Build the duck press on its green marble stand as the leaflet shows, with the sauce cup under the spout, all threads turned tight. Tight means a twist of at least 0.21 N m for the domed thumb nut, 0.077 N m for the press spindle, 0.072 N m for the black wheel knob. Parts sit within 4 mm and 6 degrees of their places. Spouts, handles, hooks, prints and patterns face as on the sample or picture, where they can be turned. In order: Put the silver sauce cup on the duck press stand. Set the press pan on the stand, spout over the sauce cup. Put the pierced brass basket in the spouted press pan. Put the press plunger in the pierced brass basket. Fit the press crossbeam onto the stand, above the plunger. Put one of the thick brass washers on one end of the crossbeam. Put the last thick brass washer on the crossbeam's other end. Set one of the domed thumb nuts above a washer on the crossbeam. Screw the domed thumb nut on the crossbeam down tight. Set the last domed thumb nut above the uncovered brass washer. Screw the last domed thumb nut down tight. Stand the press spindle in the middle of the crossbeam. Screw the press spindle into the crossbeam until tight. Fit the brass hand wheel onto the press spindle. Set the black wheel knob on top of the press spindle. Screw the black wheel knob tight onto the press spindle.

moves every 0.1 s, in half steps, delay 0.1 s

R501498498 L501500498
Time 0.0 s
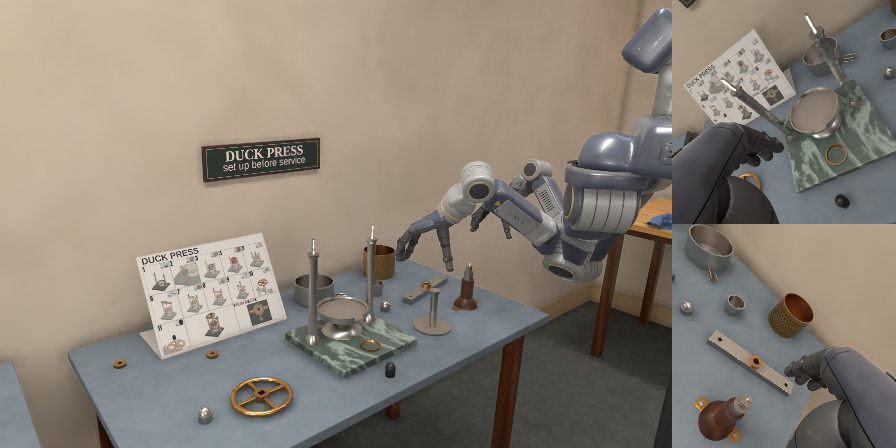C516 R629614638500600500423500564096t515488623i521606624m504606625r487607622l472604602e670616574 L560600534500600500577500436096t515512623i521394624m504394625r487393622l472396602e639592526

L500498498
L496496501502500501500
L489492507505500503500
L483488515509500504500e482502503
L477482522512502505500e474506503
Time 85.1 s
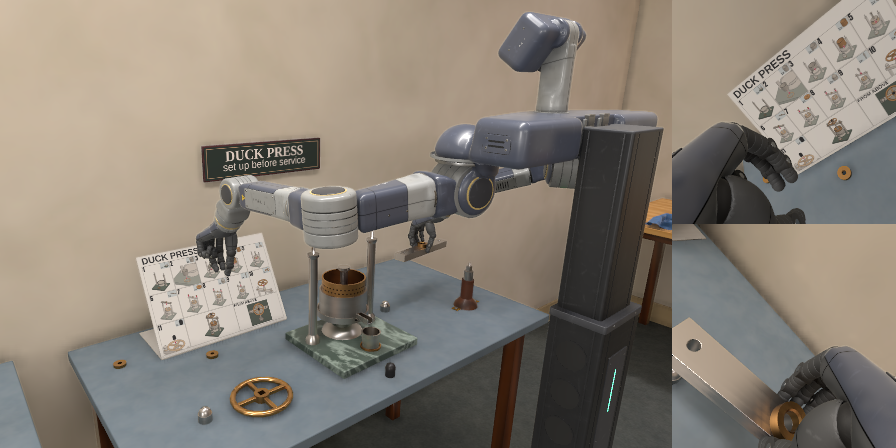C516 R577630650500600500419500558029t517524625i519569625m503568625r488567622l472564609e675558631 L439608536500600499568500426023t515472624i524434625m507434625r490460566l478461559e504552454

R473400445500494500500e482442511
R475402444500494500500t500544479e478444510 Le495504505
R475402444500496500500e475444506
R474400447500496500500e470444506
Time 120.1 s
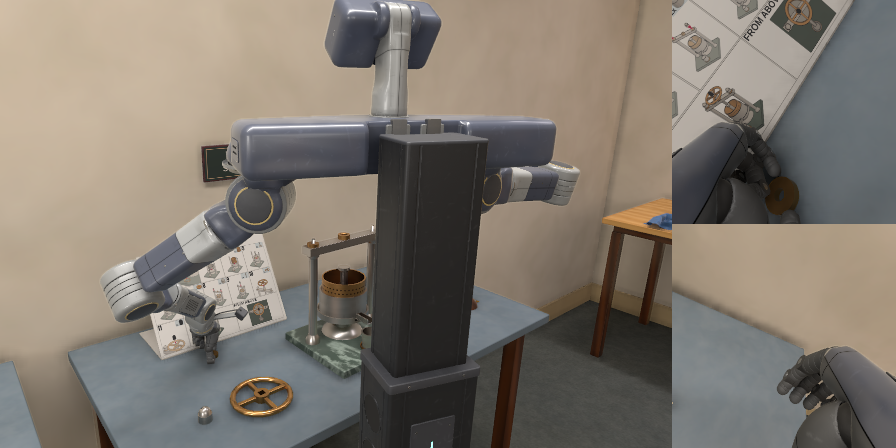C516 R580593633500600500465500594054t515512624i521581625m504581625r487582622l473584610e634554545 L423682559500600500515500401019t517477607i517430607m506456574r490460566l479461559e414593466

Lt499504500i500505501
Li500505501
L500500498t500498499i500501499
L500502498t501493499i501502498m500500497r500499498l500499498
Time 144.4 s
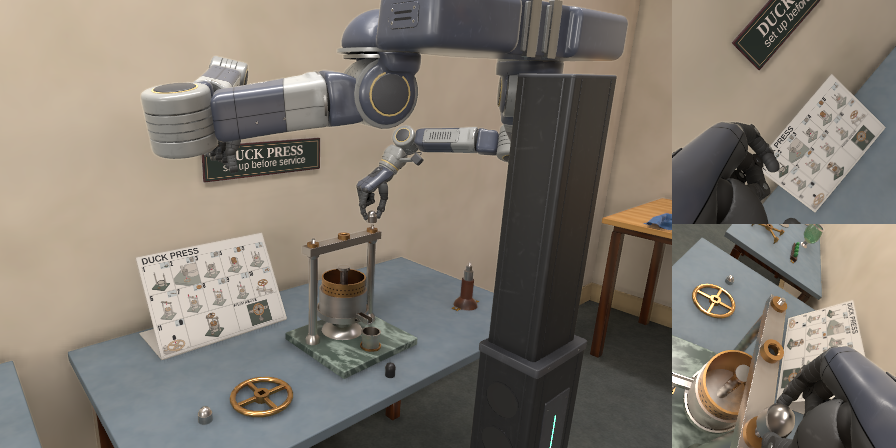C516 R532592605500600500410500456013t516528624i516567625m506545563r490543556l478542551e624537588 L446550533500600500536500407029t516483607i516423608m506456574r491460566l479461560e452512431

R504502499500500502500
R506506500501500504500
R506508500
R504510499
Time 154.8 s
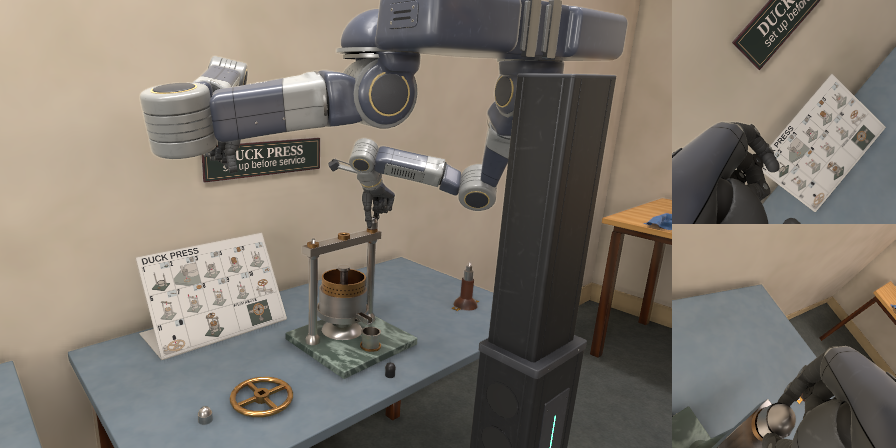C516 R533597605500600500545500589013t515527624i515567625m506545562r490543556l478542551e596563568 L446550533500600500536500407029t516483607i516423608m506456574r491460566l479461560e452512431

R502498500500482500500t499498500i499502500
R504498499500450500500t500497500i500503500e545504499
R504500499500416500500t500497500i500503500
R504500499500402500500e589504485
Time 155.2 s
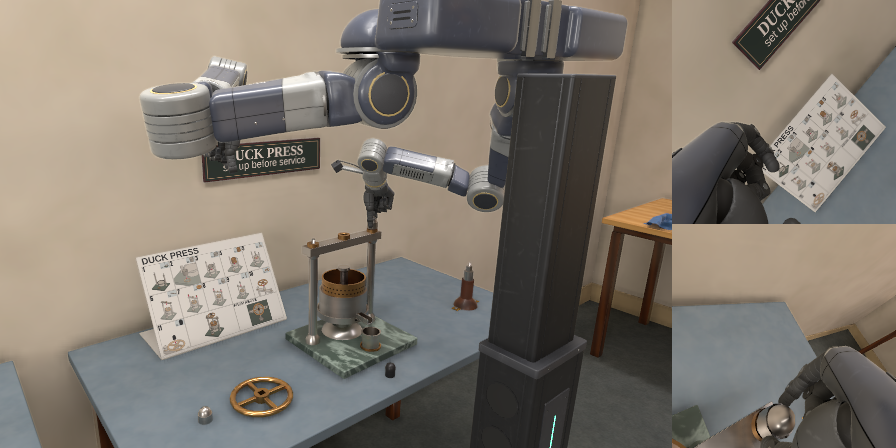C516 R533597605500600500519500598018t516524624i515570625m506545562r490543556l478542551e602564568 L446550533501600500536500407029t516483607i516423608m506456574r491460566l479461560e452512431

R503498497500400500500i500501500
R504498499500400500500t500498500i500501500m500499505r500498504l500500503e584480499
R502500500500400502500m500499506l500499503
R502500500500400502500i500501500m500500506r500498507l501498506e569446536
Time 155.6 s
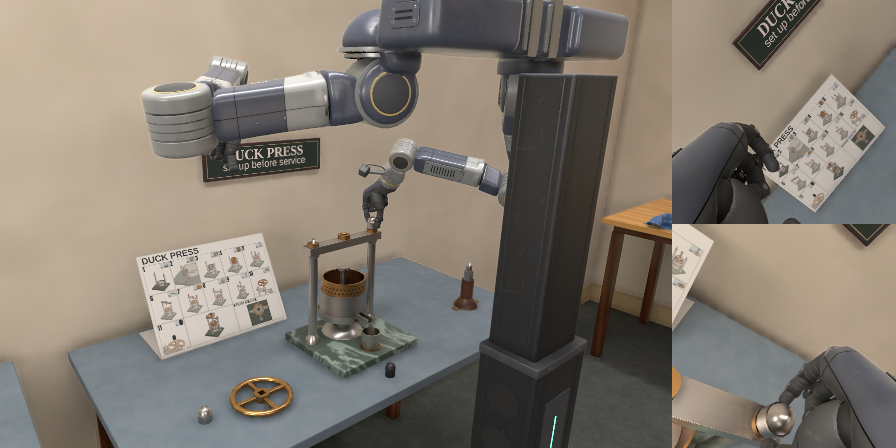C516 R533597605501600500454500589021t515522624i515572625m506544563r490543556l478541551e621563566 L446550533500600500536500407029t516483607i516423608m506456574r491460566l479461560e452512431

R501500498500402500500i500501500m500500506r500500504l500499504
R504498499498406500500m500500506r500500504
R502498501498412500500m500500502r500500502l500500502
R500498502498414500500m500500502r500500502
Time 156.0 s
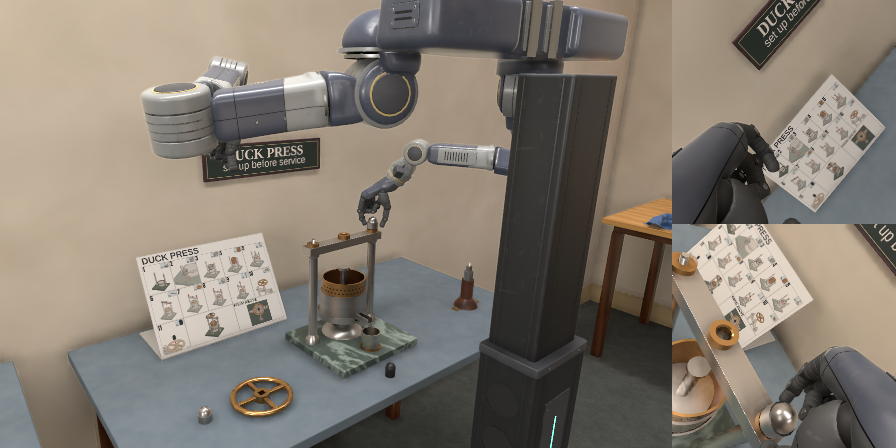C516 R533598605501600501403501526022t515521624i515573625m506544573r490541563l478540557e633549575 L446550533500600500536500407029t516483607i516423608m506456574r491460566l479461560e452512431

R500496500499414502500r500500502
R500496500500410502500m500500502l501500501
R500498498500404502500r500499501
R500496498500400500500
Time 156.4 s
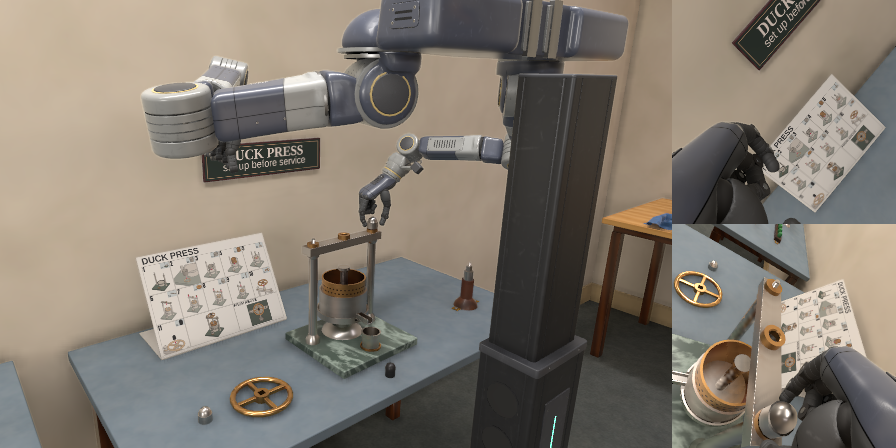C516 R533598606501600501408501460022t515521624i515573625m506544574r490541566l479540559e626542584 L446550533500600500536500407029t516483607i516423608m506456574r491460566l479461560e452512431

R500498498500400500500l500499501e401462542
R500498498500400500500
R501498498500400500500
R501498498500400500500e388462508
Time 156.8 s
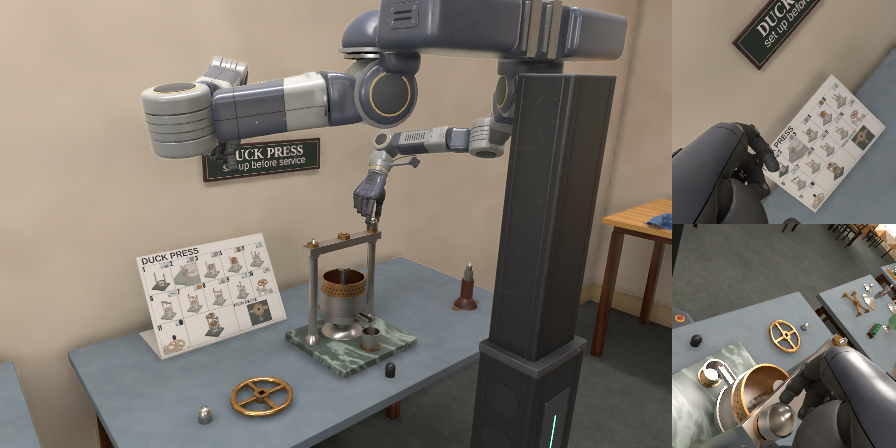C516 R533597606500600500462500408022t515521624i515573625m506544574r490540566l479539560e606535592 L446550533500600500536500407029t516483607i516423608m506456574r491460566l479461560e452512431

R501498498502400500500
R503498497502408500500
R503500497500428500500
R504500499500452500500
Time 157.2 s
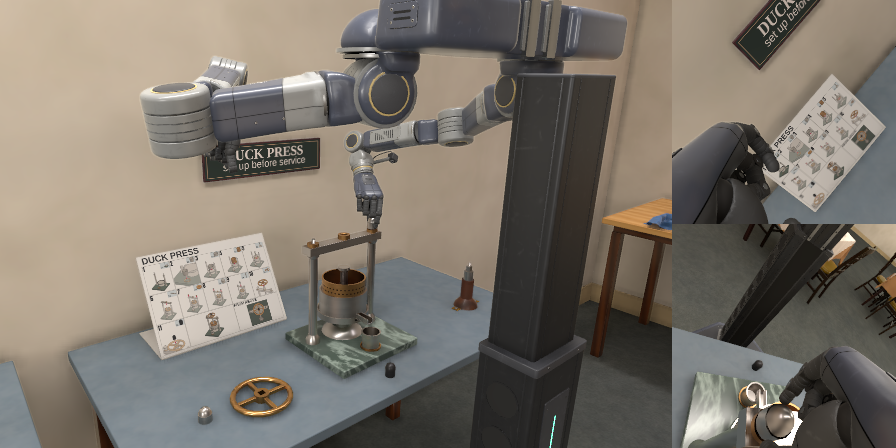C516 R533597605500600500532500405022t515521624i515573625m506544574r490540566l479539560e585528592 L446550533500600500536500407029t516483607i516423608m506456574r491460566l479461560e452512431

R504500501500478500500
Re487490499
hold
R503498497
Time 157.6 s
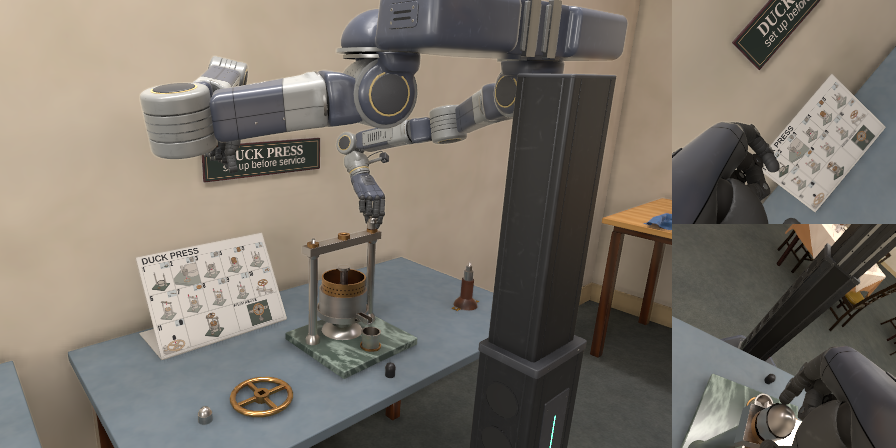C516 R533597606500600500546500411022t515521624i515573625m506544574r490540566l479539560e579526591 L446550533500600500536500407029t516483607i516423608m506456574r491460566l479461560e452512431

hold
hold
Rt499507500i500493500
R504500499500504500500t500501500i501498500
R504500499500510500500t500508499i501492499m500500499r500500499l500501499
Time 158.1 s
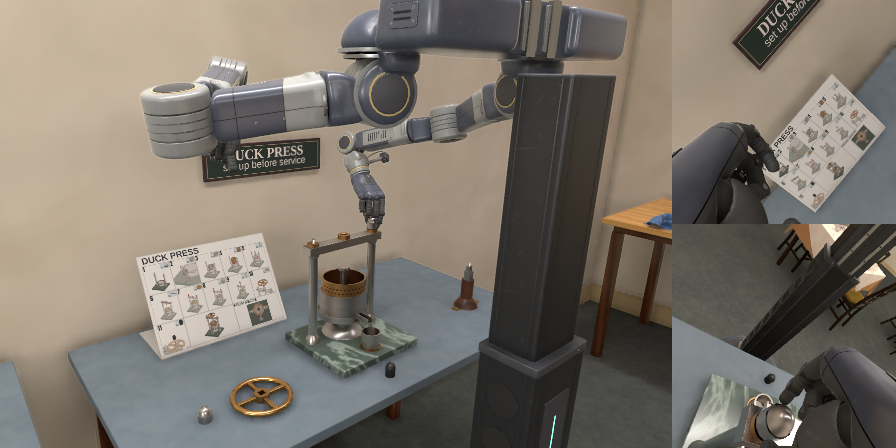C516 R533597605500600500546500411020t515522624i515572625m506544574r490540566l479539560e580526591 L446550533500600500536500407029t516483607i516423608m506456574r491460566l479461560e452512431

R503500497500518500500t500499500i500495500m499500500r500501500l501500500
R503498497500550500500i499497500
R504498499500582502500t501506499i501496499
R504498501500596502500t502515496i502488496m501500497r500500497l500500498e591526508
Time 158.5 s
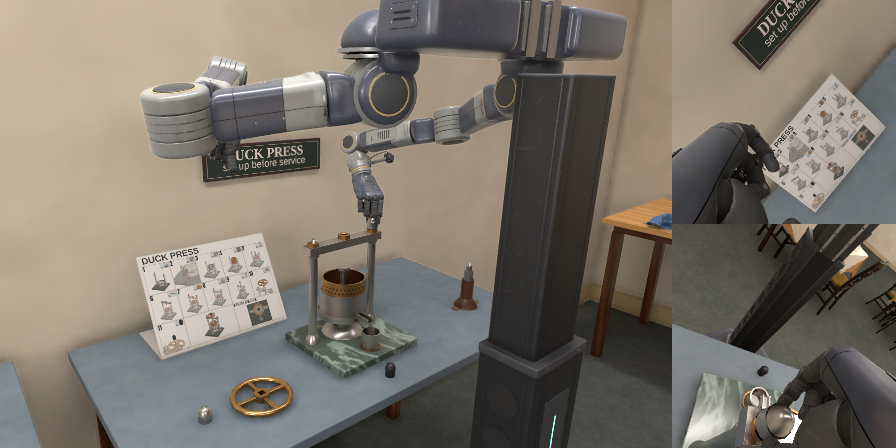C516 R533597605501600500526500404017t515524624i515567625m506543574r490541566l479539560e584528592 L446550533500600500536500407029t516483607i516423608m506456574r491460566l479461560e452512431

R504498499500600500500t502521494i503482494
R504498499500600500500t502519495m500500497l501500497
R503498497500600502500t502519495i502481494m500500497r500500497l501501497e604536478
R503498497500600502500t503519495m500500497
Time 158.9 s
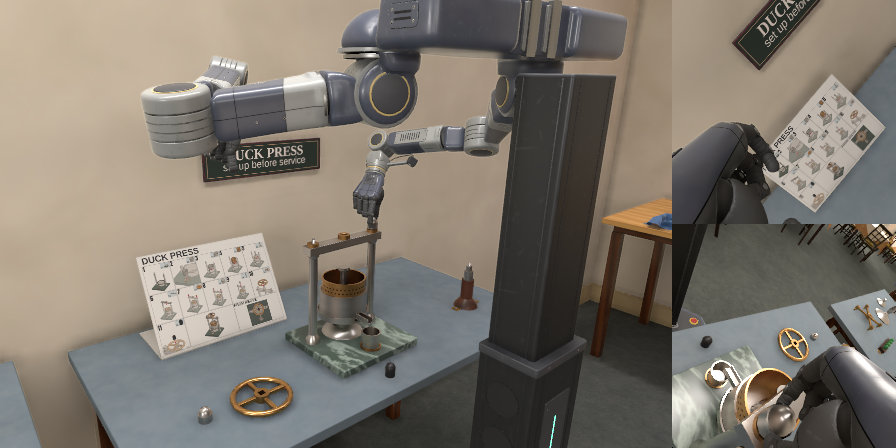C516 R533598605501600500462501407013t514527623i516566625m507544571r490541563l479539558e606535592 L446550533500600500536500407029t516483607i516423608m506456574r491460566l479461560e452512431

R503498497500600500500m500500497r500500497l500500498
R503498497500598500500m500500497r500500497l500500498e577524462
R503498497500594502500e562526459
R503498497500592500500m500500497r500501497l500501498e539542453
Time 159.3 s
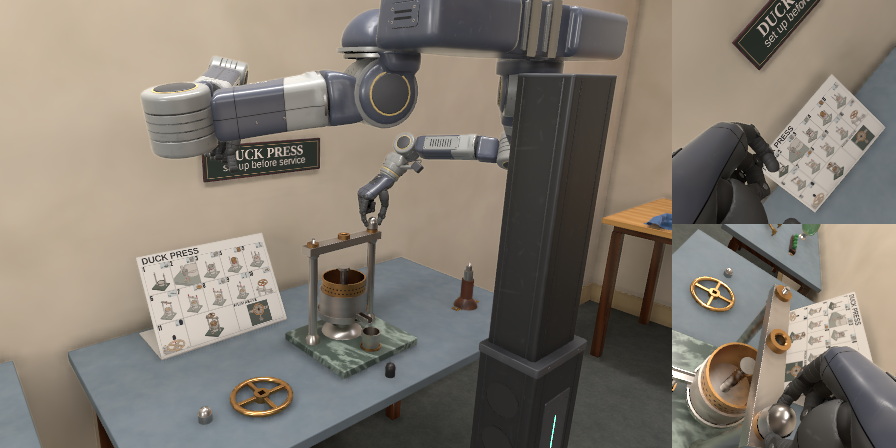C516 R533598605501600500405501468012t514528624i515567625m506544567r490541560l479539554e626542584 L446550533500600500536500407029t516483607i516423608m506456574r491460566l479461560e452512431

R503498497500588500500
R501498498502588500500
R501498498502590500500t503517495m500501498r499501498l500501499
R501498498502592500500
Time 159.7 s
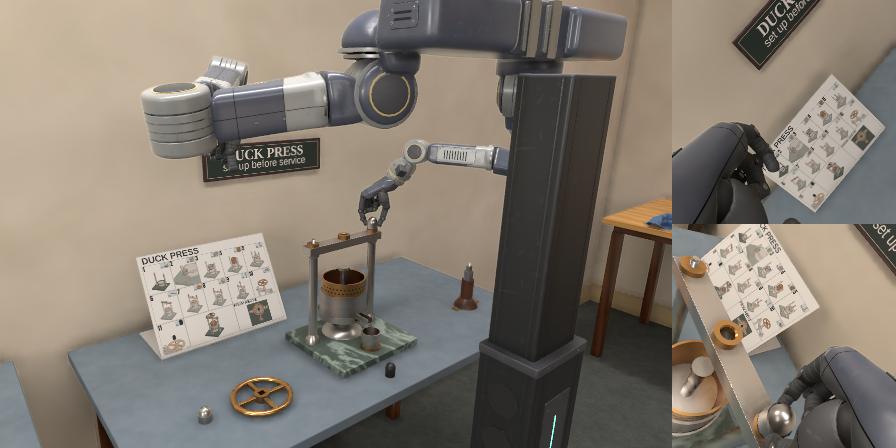C516 R533598605500600499406500535012t514528624i515567625m506544564r490541557l479540552e632551574 L446550533500600500536500407029t516483607i516423608m506456574r491460566l479461560e452512431

R501498498502596500500
R501498498502600500500
R502498500501600498500e416528493
R502498500501600498500
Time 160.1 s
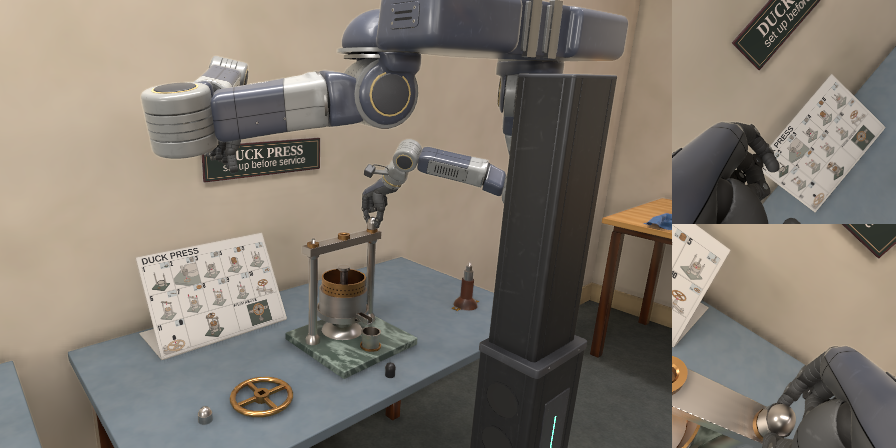C516 R533598605499600499454500589013t515528624i515567625m506545563r490542556l478541552e621564564 L446550533500600500536500407029t516483607i516423608m506456574r491460566l479461560e452512431

R504498499501600498500e406498520
R503498497500592498500
R501498498501574498500
R503496497502550500500
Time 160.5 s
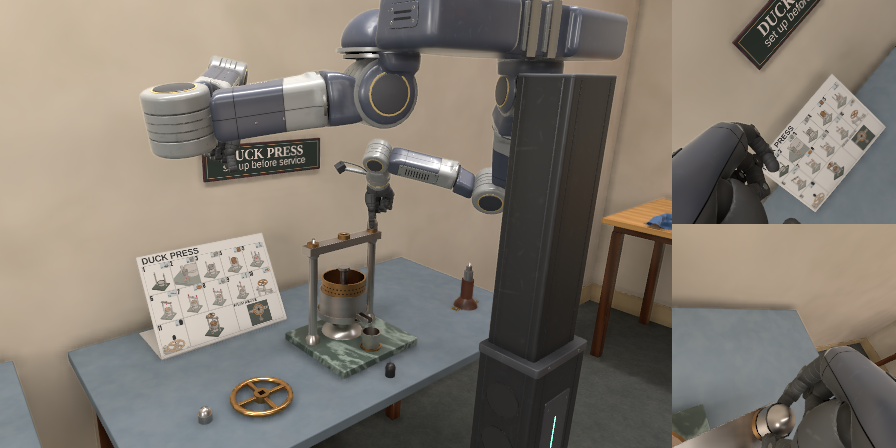C516 R533598605499600500525500597013t515527624i515566625m506545563r490542556l478541552e602564566 L446550533500600500536500407029t516483607i516423608m506456574r491460566l479461560e452512431

R503496497500522500500
hold
hold
R504498499500498500500t501510497i502489497
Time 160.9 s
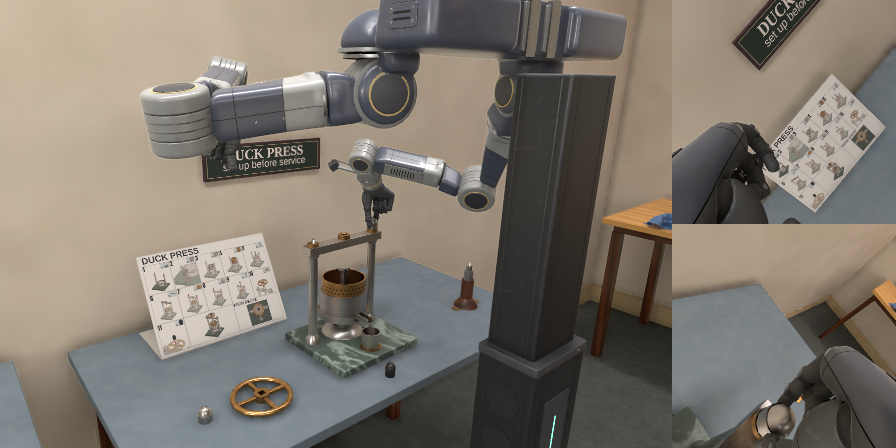C516 R533598605500600500547500588013t515527624i515566625m506545563r490542556l478541552e596564567 L446550533500600500536500407029t516483607i516423608m506456574r491460566l479461560e452512431

R504498499500494500500t500501500i500499500
R501498498500490500500t500499500i500501500
R501498498500482500500t500498500i500503500
R504500499500450500500t499497500i500503500e545504499
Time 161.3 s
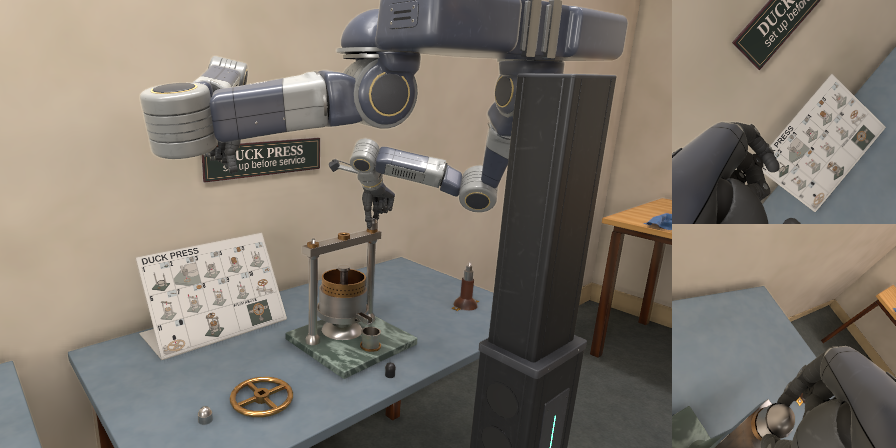C516 R533598605500600500543500590015t516526624i515568625m506545563r490542556l478541552e597564567 L446550533500600500536500407029t516483607i516423608m506456574r491460566l479461560e452512431

R504500501500418500500t499496500i500503500
R504498499500404500500t500496500m500500502r500499501l500499501e588506481
R503498497500400502500t500497500m500499503r500499502e587496486
R503500497500400502500i500501500m500500506r500499504l500499502
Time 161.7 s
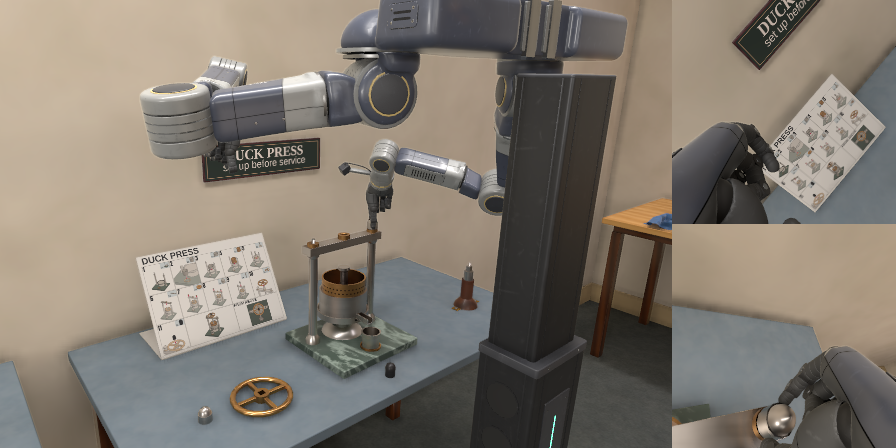C516 R533598605501600500491500600021t515522624i515572625m506545563r490542556l478541552e611565565 L446550533500600500536500407029t516483607i516423608m506456574r491460566l479461560e452512431

R502500500500400500500m500500506l501499505e576468516
R502498500500400500500m500500506r500499506l501500504
R502498501500402500500m500499505l501500502
R502500501500406500500r500500504l500500502
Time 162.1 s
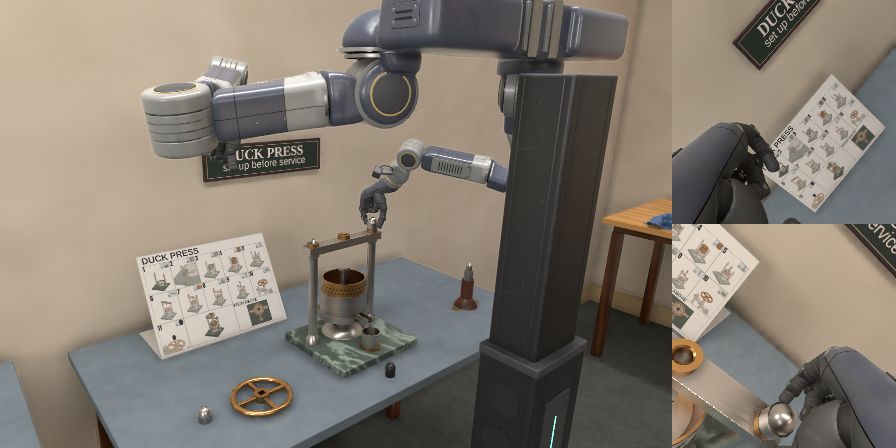C516 R533598605501600500424500565023t515521624i515573625m506544570r490540561l478540556e628559568 L446550533500600500536500407029t516483607i516423608m506456574r491460566l479461560e452512431

R504498501498410500500m500500502r500500502
R502498500498412500500r500500502l500500502
R500496500499412502500m500500501
R500496500499408502500
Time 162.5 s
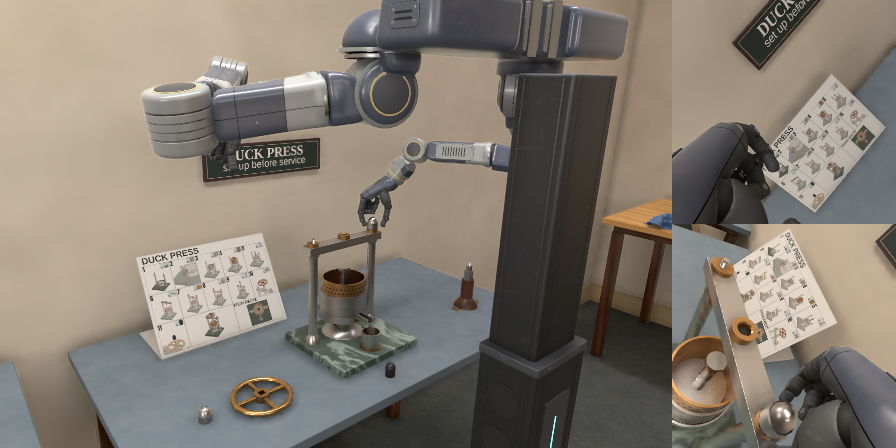C516 R533598605501600501400501501022t515521624i515573625m506543573r490540565l478540558e631546579 L446550533500600500536500407029t516483607i516423608m506456574r491460566l479461560e452512431

R500496500500402502500l501499501
R500498498500400500500e413464547
R500498498500400500500
R500498498500400500500
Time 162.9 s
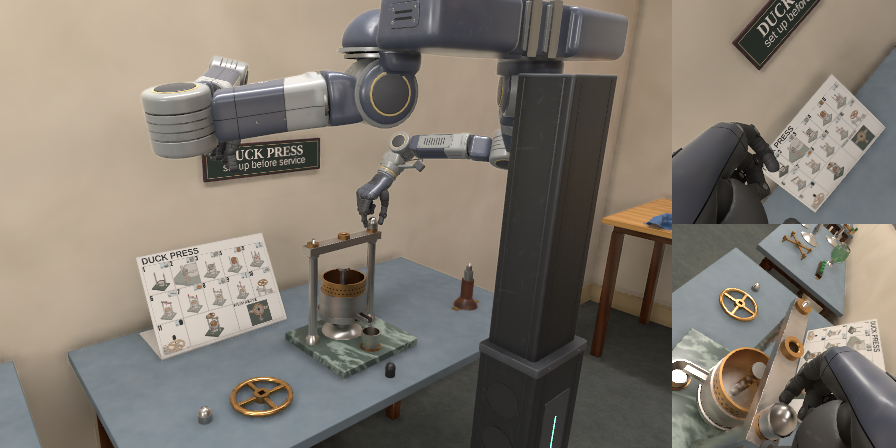C516 R533598605501600500425501434022t515521624i515573625m506543574r490540566l479539559e617540588 L446550533500600500536500407029t516483607i516423608m506456574r491460566l479461560e452512431

R501498498500400500500e388458523
R501498498500400500500
R501498498502400500500
R501498498502410500500
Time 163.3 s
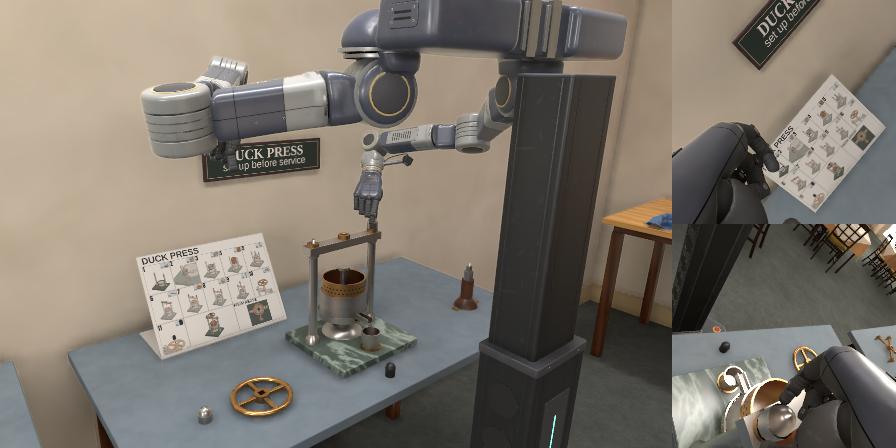C516 R533598605500600500482500402022t515521624i515573625m506543574r490540566l479539559e594531592 L446550533500600500536500407029t516483607i516423608m506456574r491460566l479461560e452512431

R504500499500428500500e433476490
R504500499500454500500
R504498499500480500500
hold
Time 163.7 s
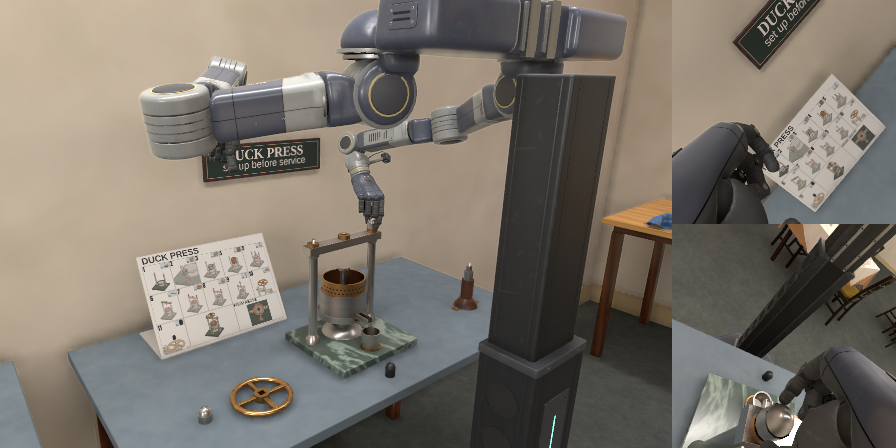C516 R532597605500600500544500410022t515521624i515573625m506543574r490540566l479539559e580526591 L446550533500600500536500407029t516483607i516423608m506456574r491460566l479461560e452512431

hold
R504500499
R504500499500502500500t500508500i500492500
R503500497502504500500t500503500i500497500
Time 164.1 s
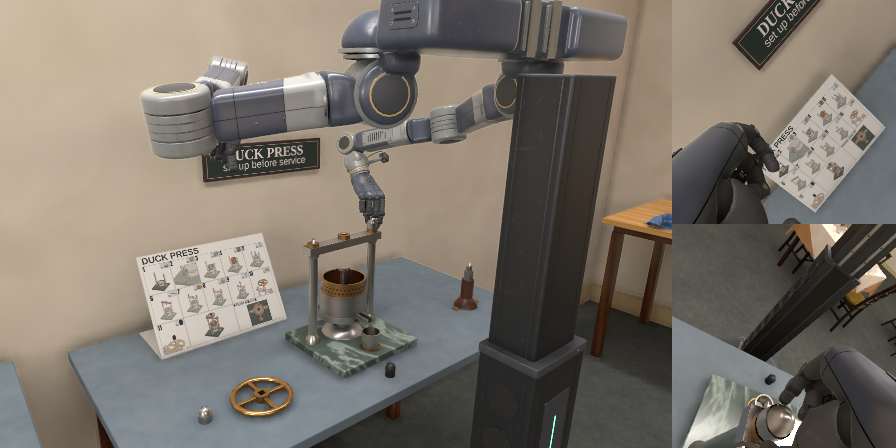C516 R533597605500600500546500411022t515521624i515573625m506543574r490540566l479539559e579526591 L446550533500600500536500407029t516483607i516423608m506456574r491460566l479461560e452512431

R503500497502508501500t500509498i501491498m500500498r500501498l500500499
R504500499500510502500t500499500i500495500m500501500r500501500l500501500
R504500499500532500500i500501500m500500501
R504500499500568500500t501507499i501494499m499500500r500500499l500500499
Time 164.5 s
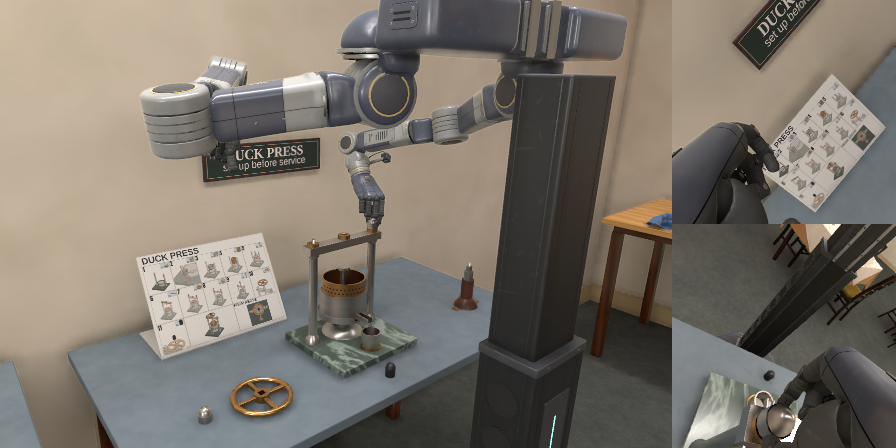C516 R533598605500600501542501409015t515525624i515567625m507543573r490540565l479539559e581527591 L446550533500600500536500407029t516483607i516423608m506456574r491460566l479461560e452512431

R504500499500592502500t501516496i502486495m500500497r500500497l500500497e579524509
R504498499499598502500t502521494i503480494
R504498499499600502500m500500497r500500497l501501497
R504498499500600502500i502480494m500500497r500500497e605536483
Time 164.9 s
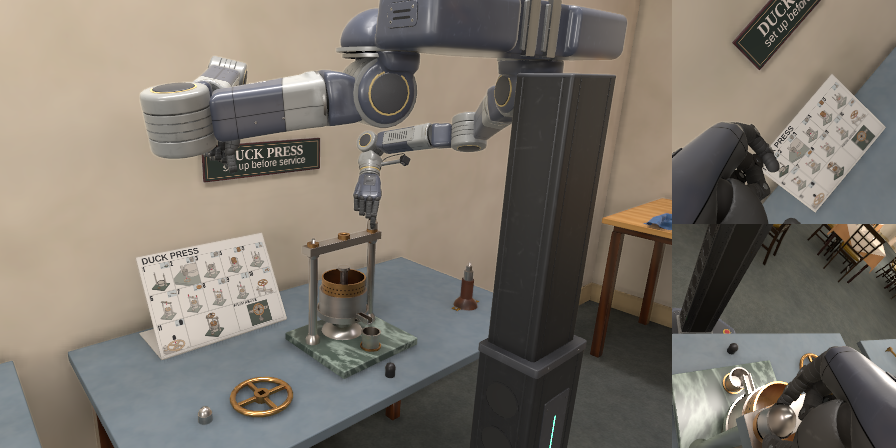C516 R533598605500600501481501402013t515527624i516566625m506544571r490541563l478540557e597532592 L446550533500600500536500407029t516483607i516423608m506456574r491460566l479461560e452512431

R504496499500600500500m500500497l501501498
R504498499500600500500m500500497r500500497l500500498
R504498499500600502500m500500497l500500498e584532458
R504498499500600502500
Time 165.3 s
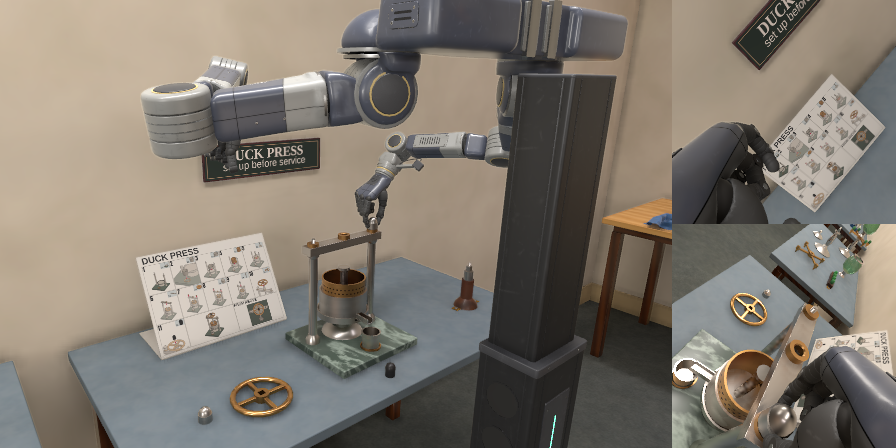C516 R533598605501600500418501442013t515527624i515566625m506544568r490541560l479541554e619541587 L446550533500600500536500407029t516483607i516423608m506456574r491460566l479461560e452512431

R503498497500598500500m500500497r500501498l500501498e551542448
R503498497502594500500
R503498497502592500500e510548450
R503498497502590501500m500501498r500501499l500501499
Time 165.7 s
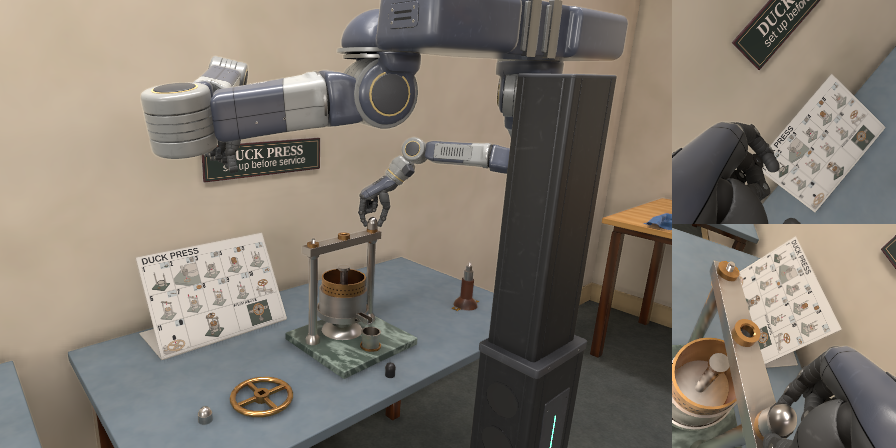C516 R533598605501600500401501513012t515528624i515567625m507544564r490541558l478541552e631549576 L446550533500600500536500407029t516483607i516423608m506456574r491460566l479461560e452512431

R504498499502592500500
R502496500500596500500
R502496500500598500500i504479493r499501499e433546472
R504498499501600498500
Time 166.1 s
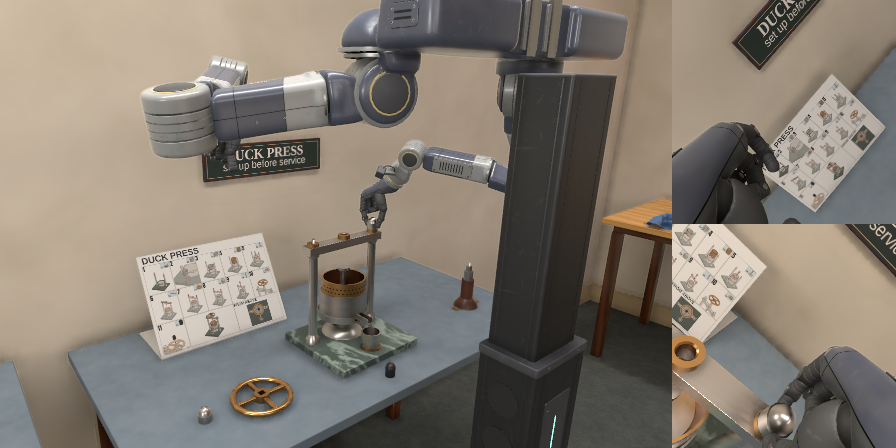C516 R533598605499600499433500574013t515527624i515566625m507545563r490542557l478542551e626562564 L446550533500600500536500407029t516483607i516423608m506456574r491460566l479461560e452512431

R504498499501600498500e413514508
R504498499501600498500
R502496500501596498500
R501496498502580500500e424484524
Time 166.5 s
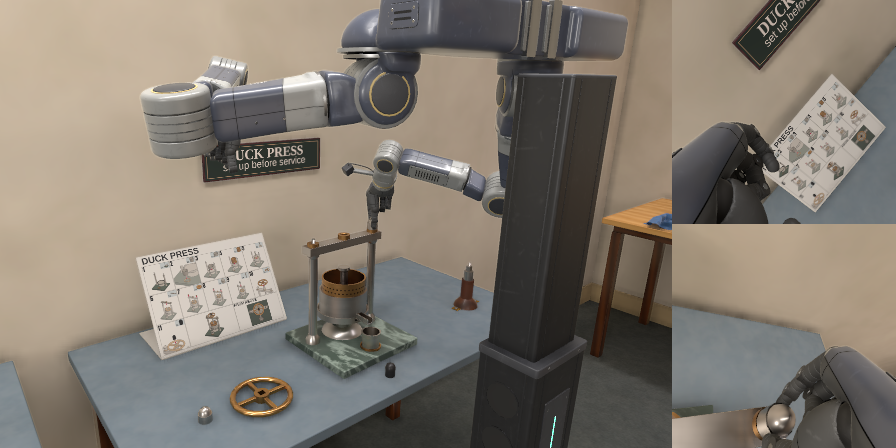C516 R533598605500600500503500600013t515527624i516566625m507545562r490543556l478542551e608566564 L446550533500600500536500407029t516483607i516423608m506456574r491460566l479461560e452512431

R501496498500558500500
R504496499500530500500
hold
hold
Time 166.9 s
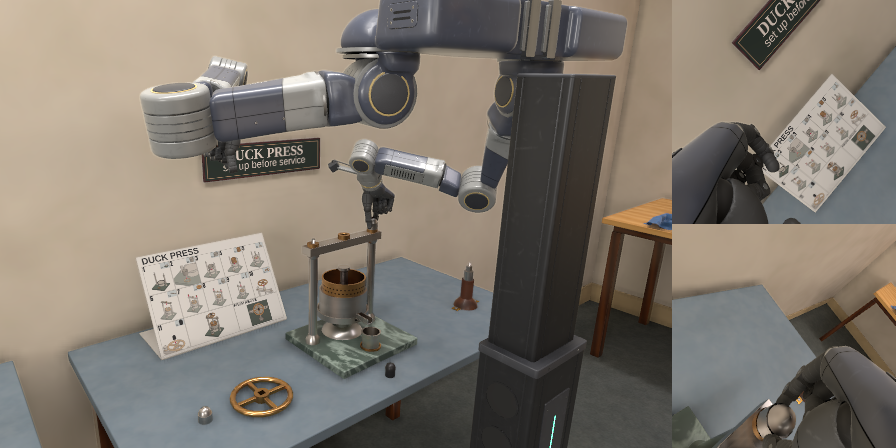C516 R533598605500600500546500589013t515527624i516566625m507545562r490543556l478542551e596564567 L446550533500600500536500407029t516483607i516423608m506456574r491460566l479461560e452512431

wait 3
R502494500
hold
hold
R504494499500498502500t502514497i501486496
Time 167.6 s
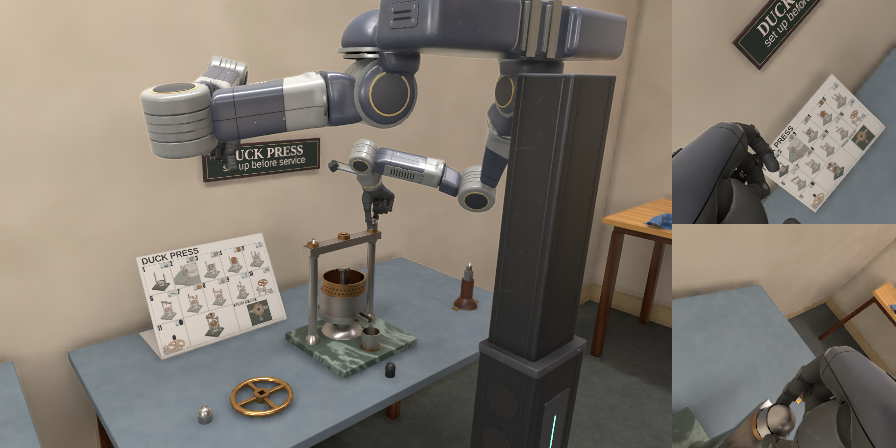C516 R533598605500600500546499589013t515527624i516566625m507545562r490543556l478542551e596564567 L446550533500600500536500407029t516483607i516423608m506456574r491460566l479461560e452512431

R504496499500496502500t500504499i500496499
R502496500500492500500t500499500i500501500
R502496500500482500500t500498500i501502500
R504496499500450500500t500497500i501503500
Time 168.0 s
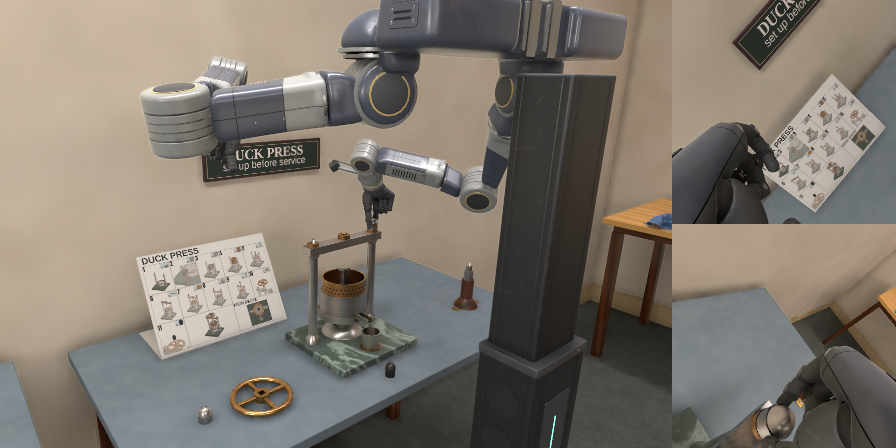C516 R533598606500600501541500591016t515525624i516567625m507545562r490543556l478542551e597564567 L446550533500600500536500407029t516483607i516423608m506456574r491460566l479461560e452512431

R504500499500418500500t500497500i500504500e575510485
R504500499500404500500t500497500
R506500499500400500500m500499503r500499502l500499502e584500482
R503500497500400500500i500501500m500499504l501498502
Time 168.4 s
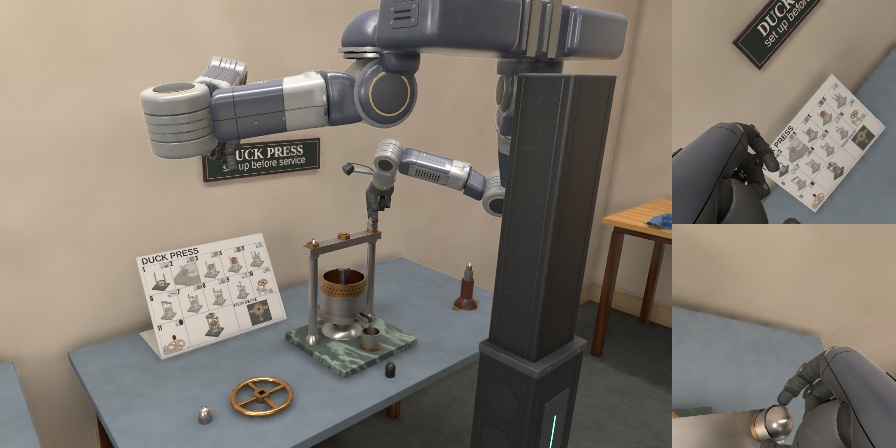C516 R533597606500600500481500598021t515522624i516571625m507545563r490543556l478542551e611566563 L446550533500600500536500407029t516483607i516423608m506456574r491460566l479461560e452512431

R501500498500400500500i499501500m500499507r500498506l500499502e574470514
R501500498500400500500i499501500m500500506l501498504
R502500500500400500500i499501500m500500506l500499504
R502500500498404500500m500500504r500500502l500499502
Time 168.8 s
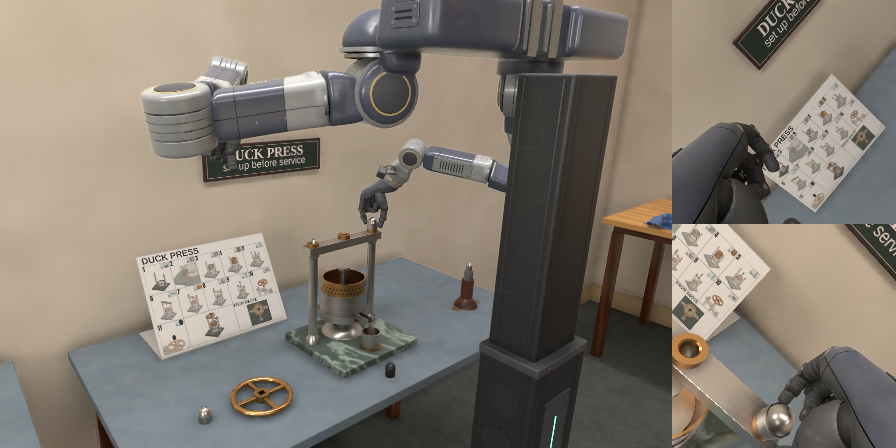C516 R533598605501600501424500565022t515521624i516572625m507543569r490540561l478540554e627560566 L446550533500600500536500407029t516483607i516423608m506456574r491460566l479461560e452512431

R504498501498408500500m500500503r500500502l500500502
R502498500498410500500
R500498500498410500500r500500502l501500502
R500496498499406502500r500500502l501500502
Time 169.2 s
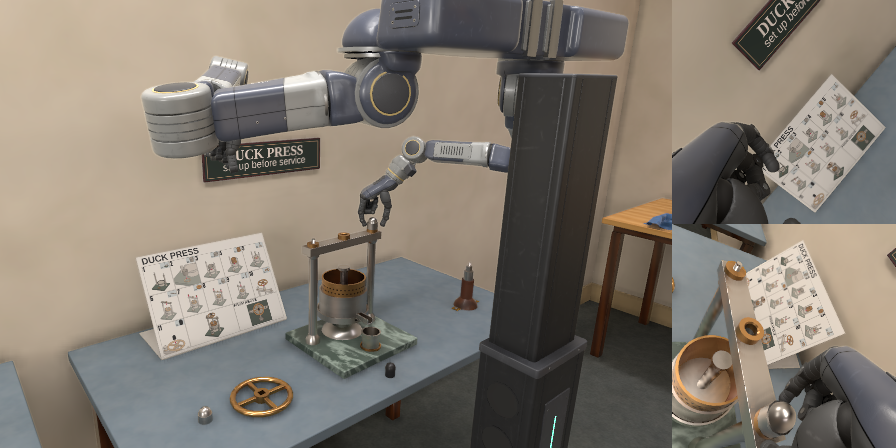C516 R533598606501600501400501500022t515521624i515573625m507543574r490540564l478539557e630547578 L446550533500600500536500407029t516483607i516423608m506456574r491460566l479461560e452512431

R500496498500402502500
R500498498500400500500
R500498498500400500500e402456544
R501498498500400500500
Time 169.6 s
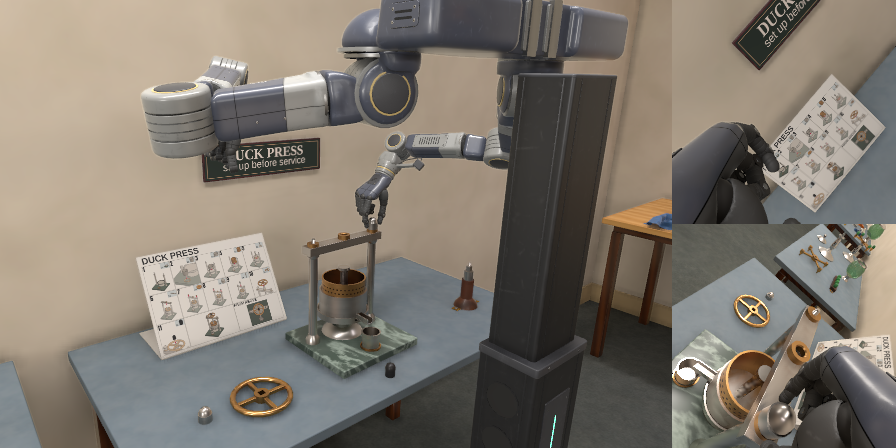C516 R533598606500600500433500426022t515521624i515573625m507543574r490540566l479539559e616541587 L446550533500600500536500407029t516483607i516423608m506456574r491460566l479461560e452512431

R502500500500400500500
R501500498500400500500
R501498498502400500500e395460500
R503498497502412500500
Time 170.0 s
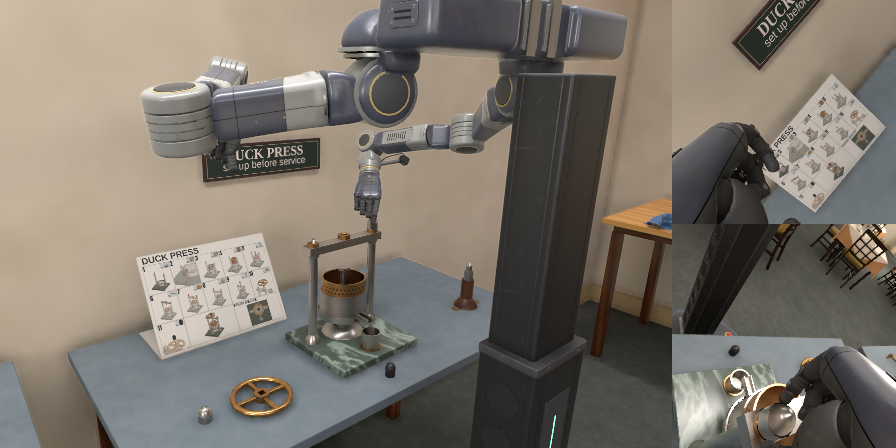C516 R533598606500600500493500400022t515521624i515573625m507543574r490540566l479539559e593532592 L446550533500600500536500407029t516483607i516423608m506456574r491460566l479461560e452512431

R504498499500432500500
R504500499500456500500
hold
hold
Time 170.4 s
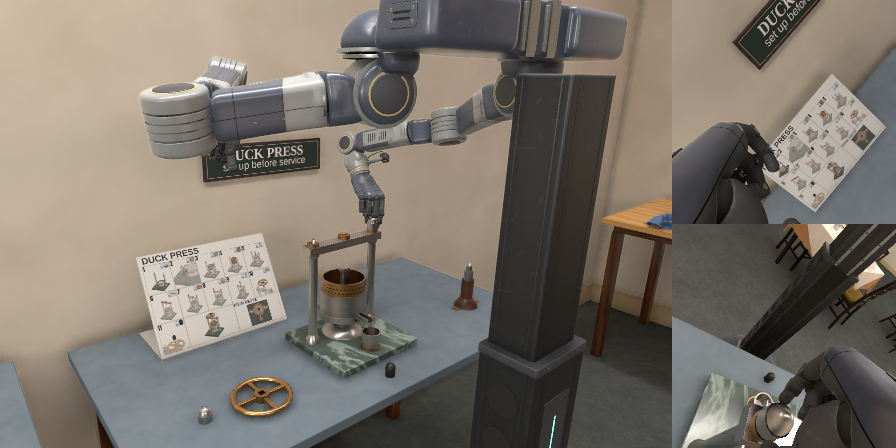C516 R533597605500600500546500411022t515521624i515573625m507543574r490540566l479539559e580527590 L446550533500600500536500407029t516483607i516423608m506456574r491460566l479461560e452512431

hold
hold
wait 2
R503500497
hold
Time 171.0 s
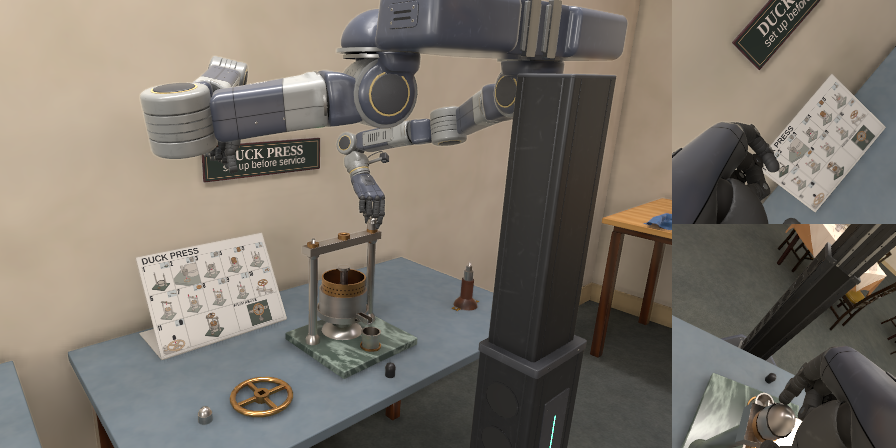C516 R533598606500600500546500411022t515521624i515573625m507543574r490540566l479539559e579527590 L446550533500600500536500407029t516483607i516423608m506456574r491460566l479461560e452512431

R503500497
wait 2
R503498497500502500500t500505500i500495500
R503498497500504500500i500494500
R503498497500508500500t500506499i500494499r500500499
